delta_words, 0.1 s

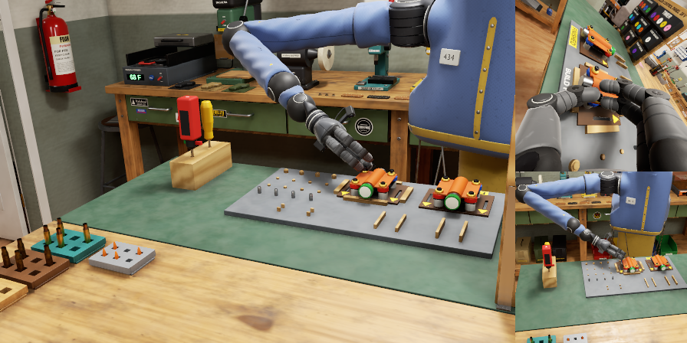R 233 452 1257, 53 38 -76, -50 -58 -64, 0, tips 0 -13 159, 15 6 159, -15 10 161. Camera 515, -2 34 94, 100 6 0

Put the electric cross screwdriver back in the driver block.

R down 1 away 1 tipaway 0i500500500
